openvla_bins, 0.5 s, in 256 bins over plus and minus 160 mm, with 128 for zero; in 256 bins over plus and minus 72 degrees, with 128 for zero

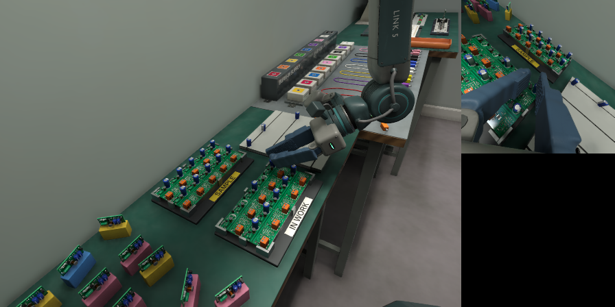R 99 2 607, -81 43 40, 5 -62 78, 15. Base. Camera 424, -9 -80 -59

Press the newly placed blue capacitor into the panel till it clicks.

128 119 123 128 128 128 43 128 128 128
